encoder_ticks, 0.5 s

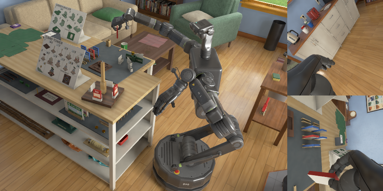R joints 107 49 -81 51 57 -67 -15, 664 -560 286, 5 -58 -81, 100 9 -1, 8, tips 15 34 125, 24 56 126, 6 57 125, -10 43 56, -22 42 51. L joints 112 101 -59 135 88 -108 57, 277 430 293, 0 -1 -100, -86 -50 0, 96, tips 15 12 123, 21 -106 124, 4 -106 125, -13 -107 122, -28 -104 102. Torso joints 235. Base. Camera 387 1507 1183, 0 -80 -60, -100 -6 7
3263,2604,1123,2625,2696,1288,1882,8,15,34,125,24,56,126,6,57,125,-10,43,56,-22,42,51,3319,3195,1379,3581,3047,820,2702,96,15,12,123,21,-106,124,4,-106,125,-13,-107,122,-28,-104,102,235,0,0,2048

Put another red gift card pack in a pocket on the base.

3263,2604,1123,2625,2696,1288,1881,0,16,45,121,23,49,124,5,51,122,-10,43,55,-22,42,51,3319,3194,1380,3582,3047,819,2703,96,15,12,123,21,-106,124,4,-106,125,-13,-107,122,-28,-104,102,235,23,52,2006
